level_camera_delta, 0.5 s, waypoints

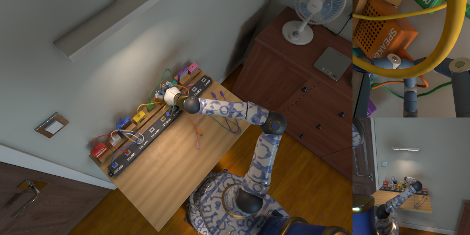R -74 940 540, -58 56 59, -49 -82 29, 0, tips 0 -4 130, 5 7 134, -10 4 135. Base. Camera 1052, 0 92 39, 100 0 0

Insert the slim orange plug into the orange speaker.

R500499501499500499524t500515485i472480468m529485469 B500500500
